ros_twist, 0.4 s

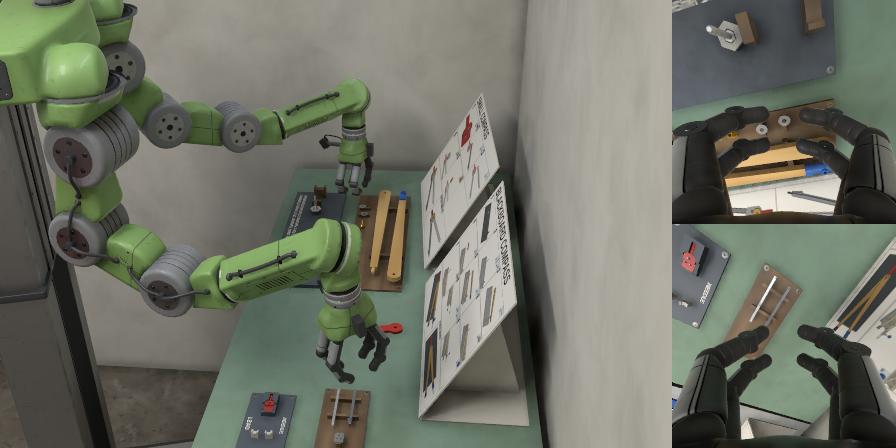R 466 -365 123, 12 7 -99, 94 31 14, 29, tips 18 -23 147, 18 22 147, -18 22 147, -18 -23 147. L 601 386 49, -1 -1 -100, 51 86 -1, 27, tips 18 21 131, 18 -22 131, -18 -22 131, -18 21 130. Base. Camera 292 -1435 1035, 12 85 -51, 99 -16 -4

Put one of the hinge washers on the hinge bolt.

right_twist: {linear: {x: 0.000, y: 0.000, z: 0.000}, angular: {x: 0.00, y: 0.00, z: 0.00}}
right_gripper: {position: 0.029}
right_thumb: {thumb_x: 0.000, thumb_y: 0.000, thumb_z: 0.000}
right_index: {index_x: 0.000, index_y: 0.000, index_z: 0.000}
right_middle: {middle_x: 0.000, middle_y: 0.000, middle_z: 0.000}
right_ring: {ring_x: 0.000, ring_y: 0.000, ring_z: 0.000}
left_twist: {linear: {x: 0.001, y: -0.001, z: -0.040}, angular: {x: -0.01, y: -0.01, z: -0.02}}
left_gripper: {position: 0.028}
left_thumb: {thumb_x: 0.000, thumb_y: 0.000, thumb_z: 0.000}
left_index: {index_x: 0.000, index_y: 0.000, index_z: 0.000}
left_middle: {middle_x: 0.000, middle_y: 0.000, middle_z: 0.000}
left_ring: {ring_x: 0.000, ring_y: 0.000, ring_z: 0.000}
cmd_vel: {linear: {x: 0.000, y: 0.000}, angular: {z: 0.000}}
